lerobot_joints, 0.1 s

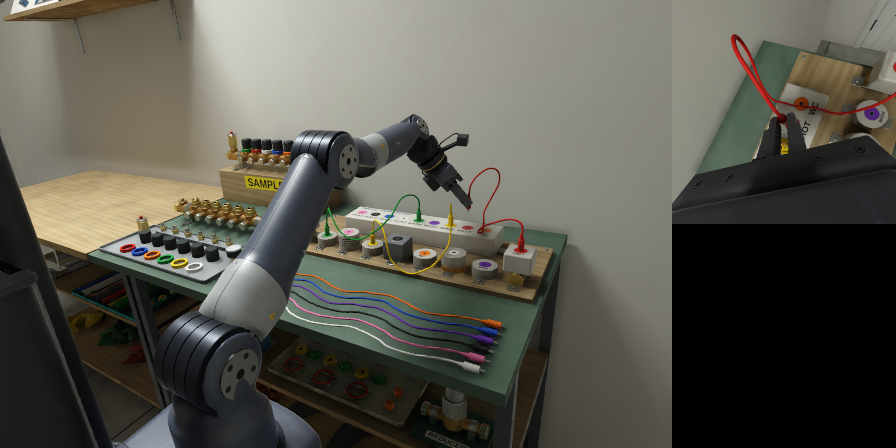R joints 1 60 28 -30 69 57, 782 -123 994, 37 -48 -80, -80 -61 -1, 12. Torso joints 431. Base. Camera -235 -432 1362, 77 53 -37, 54 -84 -8
{"j1.pos": 1.5, "j2.pos": 60.4, "j3.pos": 27.8, "j4.pos": -30.1, "j5.pos": 69.1, "j6.pos": 56.6, "grip.pos": 11, "t1.pos": 431.0, "forward.pos": 0.0, "left.pos": 0.0, "turn_left.pos": 0.0}

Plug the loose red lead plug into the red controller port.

{"j1.pos": 1.5, "j2.pos": 60.4, "j3.pos": 27.8, "j4.pos": -30.1, "j5.pos": 69.1, "j6.pos": 56.6, "grip.pos": 0, "t1.pos": 431.1, "forward.pos": 0.0, "left.pos": 0.0, "turn_left.pos": 0.0}
